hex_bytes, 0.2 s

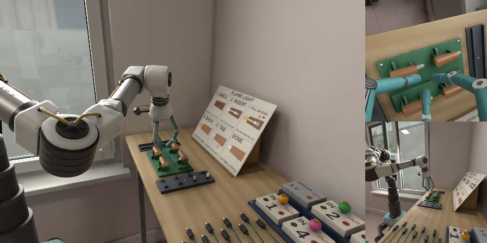R -74 394 861, 0 94 34, 39 -31 87, 20, tips 0 -17 200, 15 8 199, -14 8 200. Base. Camera 492, 0 33 95, 100 0 0

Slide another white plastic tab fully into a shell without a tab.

7407B776179F68A496E21800800800800800800800800800800800800
